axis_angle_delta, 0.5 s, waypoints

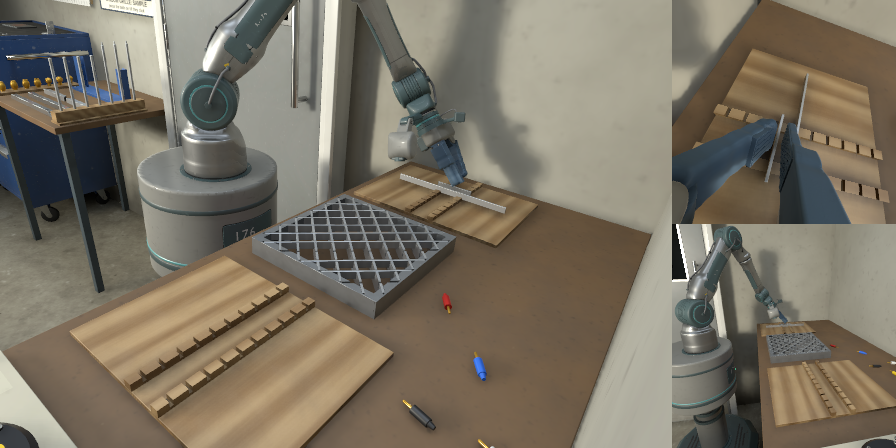R 486 384 869, 65 5 -76, 8 -100 1, 11. Base. Camera 954 -575 1273, -59 66 -47, 72 69 6

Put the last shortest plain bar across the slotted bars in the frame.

position: 0.0 0.3 -2.1
base: 0.0 0.0 0.0
